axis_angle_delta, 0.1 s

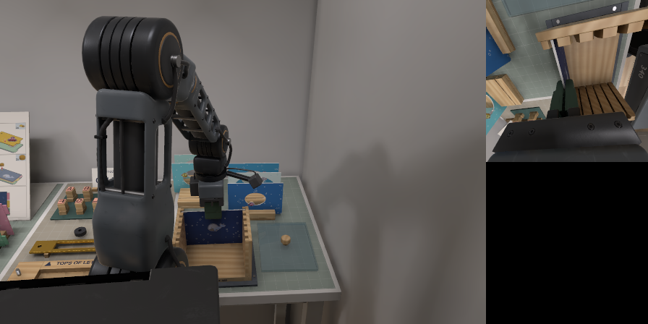R 368 -109 113, 0 -1 -100, -100 4 0, 1. Camera -345 -112 632, 88 -8 -48, -9 -100 0

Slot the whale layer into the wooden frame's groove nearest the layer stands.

position: 0.0 0.0 0.0; rotation: -0.44 -0.89 0.07 0.1; gripper: 1.1
